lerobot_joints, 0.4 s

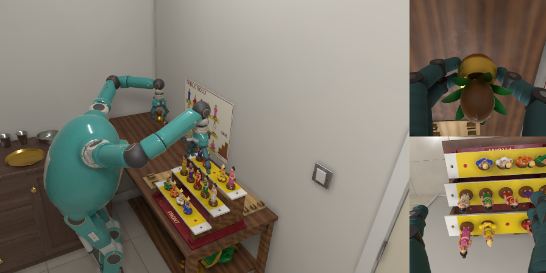R joints 126 92 -81 80 109 -115 -85, 441 -442 1205, 1 1 -100, -24 97 0, 126, tips 0 -75 145, 12 75 146, -12 74 146. L joints 101 98 -76 105 -74 92 39, 429 405 1038, 1 1 -100, 99 15 1, 42, tips 0 31 145, 12 -29 147, -12 -29 146. Torso joints 454. Base. Camera 77 -1531 1907, 30 84 -45, 95 -30 5
{"right_j1.pos": 125.5, "right_j2.pos": 92.0, "right_j3.pos": -80.6, "right_j4.pos": 80.0, "right_j5.pos": 108.8, "right_j6.pos": -115.2, "right_j7.pos": -84.7, "right_grip.pos": 100, "right_thumb_x.pos": 0.0, "right_thumb_y.pos": -75.2, "right_thumb_z.pos": 145.3, "right_index_x.pos": 11.5, "right_index_y.pos": 74.6, "right_index_z.pos": 146.4, "right_middle_x.pos": -11.5, "right_middle_y.pos": 74.3, "right_middle_z.pos": 146.5, "left_j1.pos": 101.1, "left_j2.pos": 98.3, "left_j3.pos": -76.3, "left_j4.pos": 105.4, "left_j5.pos": -73.9, "left_j6.pos": 91.5, "left_j7.pos": 39.1, "left_grip.pos": 34, "left_thumb_x.pos": 0.0, "left_thumb_y.pos": 30.5, "left_thumb_z.pos": 145.4, "left_index_x.pos": 11.5, "left_index_y.pos": -28.8, "left_index_z.pos": 146.6, "left_middle_x.pos": -11.5, "left_middle_y.pos": -28.9, "left_middle_z.pos": 146.4, "t1.pos": 453.8, "forward.pos": 0.0, "left.pos": 0.0, "turn_left.pos": 0.0}

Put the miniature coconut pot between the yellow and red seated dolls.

{"right_j1.pos": 125.5, "right_j2.pos": 92.0, "right_j3.pos": -80.6, "right_j4.pos": 80.0, "right_j5.pos": 108.8, "right_j6.pos": -115.2, "right_j7.pos": -84.8, "right_grip.pos": 100, "right_thumb_x.pos": 0.0, "right_thumb_y.pos": -75.9, "right_thumb_z.pos": 144.8, "right_index_x.pos": 11.5, "right_index_y.pos": 74.5, "right_index_z.pos": 146.5, "right_middle_x.pos": -11.5, "right_middle_y.pos": 74.2, "right_middle_z.pos": 146.5, "left_j1.pos": 106.3, "left_j2.pos": 87.7, "left_j3.pos": -71.8, "left_j4.pos": 107.8, "left_j5.pos": -71.5, "left_j6.pos": 96.5, "left_j7.pos": 55.5, "left_grip.pos": 22, "left_thumb_x.pos": 0.0, "left_thumb_y.pos": 18.9, "left_thumb_z.pos": 142.0, "left_index_x.pos": 11.5, "left_index_y.pos": -19.7, "left_index_z.pos": 144.4, "left_middle_x.pos": -11.5, "left_middle_y.pos": -20.8, "left_middle_z.pos": 144.3, "t1.pos": 453.9, "forward.pos": 0.0, "left.pos": 0.0, "turn_left.pos": 0.0}
